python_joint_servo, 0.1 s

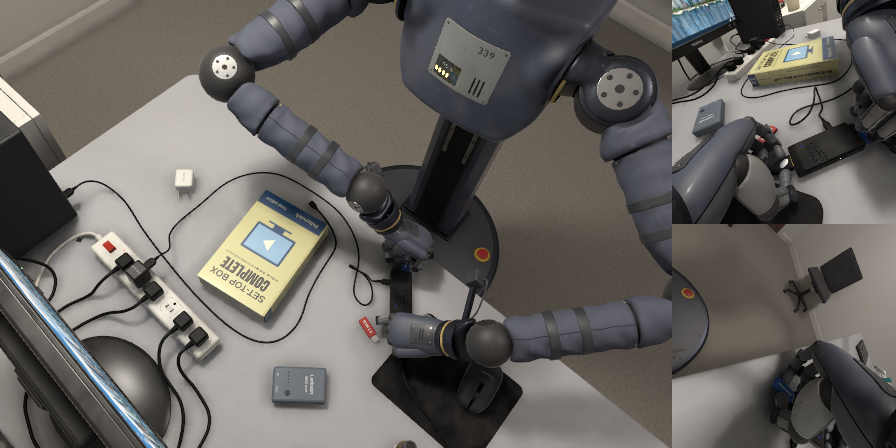R joints 75 18 -110 110 74 -33 -38, 329 93 1, 25 17 -95, -58 81 -1, 5, tips 18 32 107, 18 59 108, 6 45 63, -10 43 56, -22 41 51. L joints 55 59 -83 103 102 -38 -23, 437 154 0, -25 -24 -94, -58 82 -5, 7, tips 17 -31 107, 18 -61 108, 7 -45 63, -10 -43 56, -22 -42 51. Torso joints 621. Base. Camera 828 216 1028, -41 -25 -88, -62 78 7
right.servo_j([1.305, 0.317, -1.918, 1.921, 1.285, -0.580, -0.656])
right.gripper.move(0.005)
right.move_thumb(0.018, 0.032, 0.107)
right.move_index(0.018, 0.059, 0.108)
right.move_middle(0.006, 0.045, 0.063)
right.move_ring(-0.010, 0.043, 0.056)
right.move_little(-0.022, 0.041, 0.051)
left.servo_j([0.956, 1.023, -1.445, 1.803, 1.777, -0.660, -0.400])
left.gripper.move(0.007)
left.move_thumb(0.017, -0.031, 0.107)
left.move_index(0.018, -0.061, 0.108)
left.move_middle(0.007, -0.045, 0.063)
left.move_ring(-0.010, -0.043, 0.056)
left.move_little(-0.022, -0.042, 0.051)
torso.move(0.621)
base.move(0.000, 0.000, 0.000)

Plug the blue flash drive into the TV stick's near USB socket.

right.servo_j([1.304, 0.314, -1.914, 1.906, 1.307, -0.570, -0.681])
right.gripper.move(0.000)
right.move_thumb(0.020, 0.054, 0.093)
right.move_index(0.024, 0.037, 0.092)
right.move_middle(0.007, 0.045, 0.062)
right.move_ring(-0.010, 0.043, 0.055)
right.move_little(-0.021, 0.041, 0.051)
left.servo_j([0.953, 1.023, -1.450, 1.809, 1.768, -0.654, -0.393])
left.gripper.move(0.000)
left.move_thumb(0.021, -0.053, 0.094)
left.move_index(0.023, -0.038, 0.093)
left.move_little(-0.021, -0.041, 0.051)
